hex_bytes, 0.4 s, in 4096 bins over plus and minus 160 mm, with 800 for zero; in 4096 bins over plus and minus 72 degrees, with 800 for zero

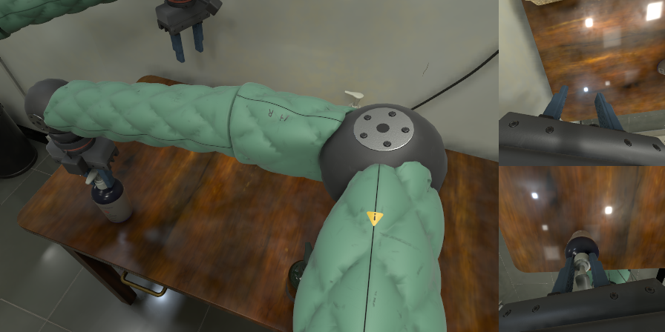R -315 580 407, 0 100 0, 99 0 -17, 26. L -143 468 705, 0 100 0, -68 0 -73, 48. Base. Camera 722, 0 79 61, 100 0 0

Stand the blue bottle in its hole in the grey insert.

81D8256DC7FD80480ED51800800800800800800905800800800
